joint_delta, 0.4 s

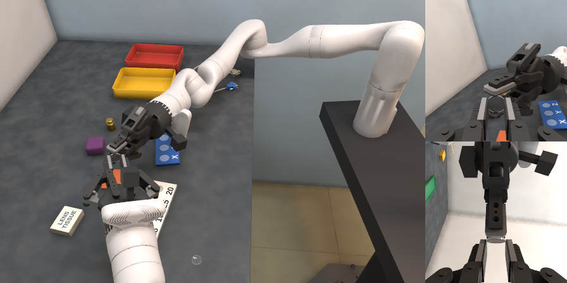R joints -33 104 -91 86 -38 13 62, 737 -47 189, 48 86 18, -25 -7 97, 21. L joints -20 74 -50 72 -65 46 149, 733 2 191, 26 -96 0, -93 -26 -26, 18. Camera 580 444 687, -4 -71 -71, -100 6 -1

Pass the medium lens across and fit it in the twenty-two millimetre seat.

R500500501499500500500495 L499500500500500501500512
